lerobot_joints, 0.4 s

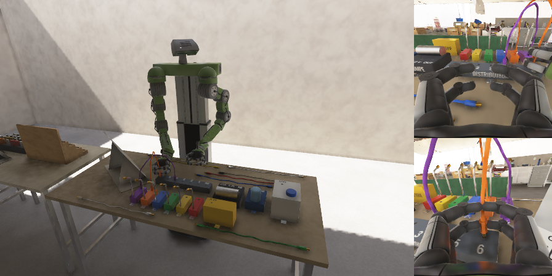R joints -35 -30 44 63 57 28 24, 553 20 92, 97 23 -4, 23 -97 -4, 0, tips 19 -7 128, 18 5 130, -18 12 129, -18 -11 129. L joints -21 -67 44 90 48 36 29, 402 189 99, 99 8 -8, 8 -100 -2, 25, tips 18 21 131, 18 -21 131, -18 -21 131, -18 21 131. Torso joints 723. Base. Camera 1669 706 827, -88 -29 -38, -30 95 -3
{"right_j1.pos": -34.8, "right_j2.pos": -30.0, "right_j3.pos": 43.6, "right_j4.pos": 62.9, "right_j5.pos": 56.7, "right_j6.pos": 27.9, "right_j7.pos": 24.3, "right_grip.pos": 0, "right_thumb_x.pos": 18.5, "right_thumb_y.pos": -7.4, "right_thumb_z.pos": 128.4, "right_index_x.pos": 18.4, "right_index_y.pos": 5.4, "right_index_z.pos": 130.0, "right_middle_x.pos": -18.4, "right_middle_y.pos": 12.2, "right_middle_z.pos": 129.0, "right_ring_x.pos": -18.4, "right_ring_y.pos": -11.4, "right_ring_z.pos": 129.1, "left_j1.pos": -21.5, "left_j2.pos": -66.9, "left_j3.pos": 43.7, "left_j4.pos": 89.8, "left_j5.pos": 47.9, "left_j6.pos": 36.3, "left_j7.pos": 28.8, "left_grip.pos": 20, "left_thumb_x.pos": 18.4, "left_thumb_y.pos": 20.5, "left_thumb_z.pos": 131.1, "left_index_x.pos": 18.4, "left_index_y.pos": -20.9, "left_index_z.pos": 130.6, "left_middle_x.pos": -18.4, "left_middle_y.pos": -20.9, "left_middle_z.pos": 130.9, "left_ring_x.pos": -18.4, "left_ring_y.pos": 20.7, "left_ring_z.pos": 130.6, "t1.pos": 722.9, "forward.pos": 0.0, "left.pos": 0.0, "turn_left.pos": 0.0}

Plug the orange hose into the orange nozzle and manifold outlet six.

{"right_j1.pos": -34.8, "right_j2.pos": -27.7, "right_j3.pos": 40.6, "right_j4.pos": 61.9, "right_j5.pos": 53.9, "right_j6.pos": 28.6, "right_j7.pos": 26.8, "right_grip.pos": 0, "right_thumb_x.pos": 18.4, "right_thumb_y.pos": 7.5, "right_thumb_z.pos": 117.3, "right_index_x.pos": 18.4, "right_index_y.pos": -21.4, "right_index_z.pos": 107.1, "right_middle_x.pos": -18.4, "right_middle_y.pos": -13.8, "right_middle_z.pos": 110.8, "right_ring_x.pos": -18.4, "right_ring_y.pos": 16.5, "right_ring_z.pos": 109.1, "left_j1.pos": -21.3, "left_j2.pos": -66.8, "left_j3.pos": 43.7, "left_j4.pos": 89.7, "left_j5.pos": 47.8, "left_j6.pos": 36.0, "left_j7.pos": 29.0, "left_grip.pos": 20, "left_thumb_x.pos": 18.4, "left_thumb_y.pos": 20.5, "left_thumb_z.pos": 131.1, "left_index_x.pos": 18.4, "left_index_y.pos": -21.0, "left_index_z.pos": 130.6, "left_middle_x.pos": -18.4, "left_middle_y.pos": -20.6, "left_middle_z.pos": 130.8, "left_ring_x.pos": -18.4, "left_ring_y.pos": 21.1, "left_ring_z.pos": 131.0, "t1.pos": 722.8, "forward.pos": -0.2, "left.pos": 0.1, "turn_left.pos": 0.0}
